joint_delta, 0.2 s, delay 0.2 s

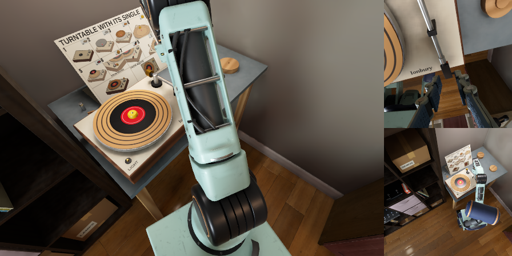R joints 7 38 -6 79 -13 87 -31, 468 -161 973, -46 -19 -87, 38 -93 0, 30. Torso joints 314. Base. Head -29 53. Camera -16 99 1441, 52 -29 -80, -49 -87 0

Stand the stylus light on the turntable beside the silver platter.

R486491512491520492519500
